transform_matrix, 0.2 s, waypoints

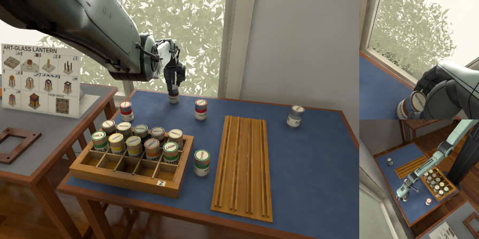R 800 220 85, 0 0 -100, 99 16 0, 42, tips 20 25 149, 31 86 150, 8 87 150, -14 49 76. Base. Camera -22 -220 622, 71 35 -61, 43 -90 -3
matrix: -0.156 0.988 0.001 0.800 0.988 0.156 0.002 0.220 0.001 0.001 -1.000 0.085; gripper: 0.042; thumb: 0.020 0.025 0.149; index: 0.031 0.086 0.150; middle: 0.008 0.087 0.150; ring: -0.014 0.049 0.076
base: 0.000 0.000 0.000

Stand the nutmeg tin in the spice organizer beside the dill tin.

matrix: -0.156 0.988 0.001 0.798 0.988 0.156 0.002 0.221 0.002 0.002 -1.000 0.098; gripper: 0.027; thumb: 0.021 0.036 0.147; index: 0.030 0.079 0.149; middle: 0.008 0.082 0.149; ring: -0.014 0.049 0.073
